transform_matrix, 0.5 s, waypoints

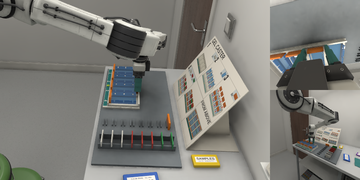R 729 184 60, -1 0 -100, 0 -100 0, 64. Base. Camera 686 -802 707, 3 82 -57, 100 0 5
matrix: 1.000 -0.005 -0.010 0.729 -0.005 -1.000 -0.001 0.184 -0.010 0.001 -1.000 0.060; gripper: 0.064
base: 0.000 0.000 0.000

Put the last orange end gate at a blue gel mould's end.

matrix: 1.000 -0.005 -0.010 0.729 -0.005 -1.000 -0.001 0.182 -0.010 0.001 -1.000 0.082; gripper: 0.070
